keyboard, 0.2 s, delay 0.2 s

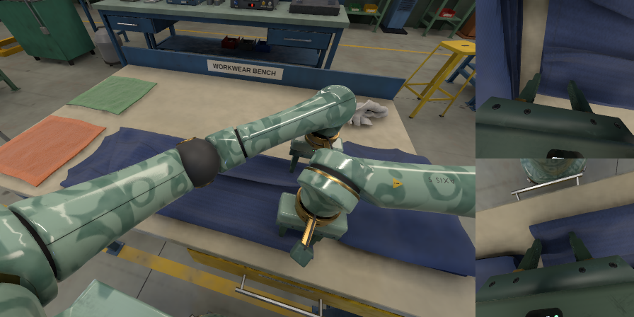R 130 425 151, 0 100 0, -96 0 26, 54. L 186 424 328, -1 100 1, -96 -1 27, 54. Base. Head 19 49. Camera 1269, 0 75 66, 100 0 0

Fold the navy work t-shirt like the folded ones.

R> f2 L> a1 f3
